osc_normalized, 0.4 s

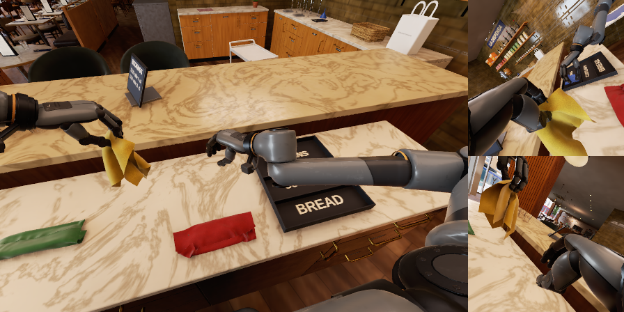R 531 -66 226, 24 37 -90, 79 46 40, 24, tips 17 26 124, 25 67 125, 6 67 125, -14 67 121. L 529 181 345, 13 -23 -96, -46 85 -27, 0, tips 18 -43 121, 24 -57 124, 6 -58 124, -13 -54 121. Base. Head -14 46. Camera 128 -20 643, 68 -17 -72, -25 -97 0

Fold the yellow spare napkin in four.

[-0.091, 0.196, 0.091, 0.151, -0.036, -0.103, 0.50, 0.000, 0.000, 0.000, 0.000, 0.000, 0.000, 0.000, 0.000, 0.000, 0.000, 0.000, 0.000, 0.109, -0.219, 0.128, -0.026, -0.007, -0.003, 1.00, 0.000, 0.000, 0.000, 0.000, 0.000, 0.000, 0.000, 0.000, 0.000, 0.000, 0.000, 0.000, 0.000, 0.000, 0.000, 0.000, 0.000]
